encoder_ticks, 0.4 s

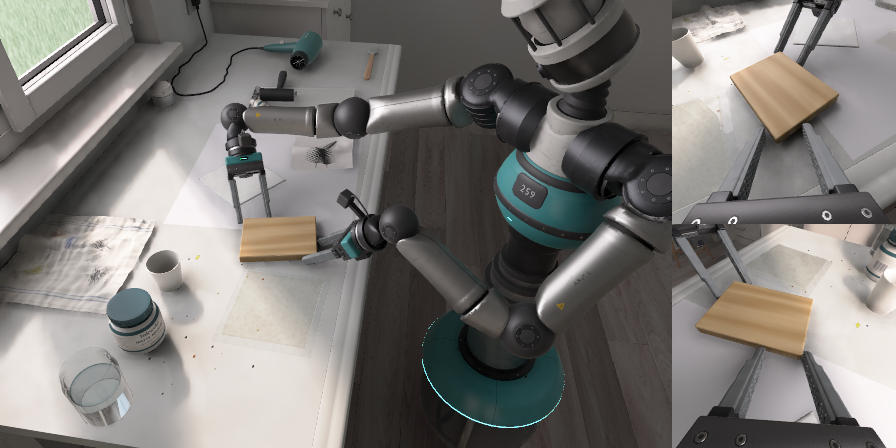R joints 52 48 -9 32 -97 104 -101, 452 -400 15, 23 72 -65, 95 -30 0, 51. L joints 42 1 -63 99 -149 65 13, 390 -233 14, 36 -67 -65, -88 -47 0, 51. Torso joints 91. Camera 753 413 756, -40 -63 -67, -84 54 0
2634,2599,1945,2408,950,3234,895,51,2527,2065,1327,3177,348,2791,2197,51,91

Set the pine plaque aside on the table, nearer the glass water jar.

2599,2607,1964,2478,978,3247,942,50,2541,2048,1331,3167,352,2799,2199,50,91
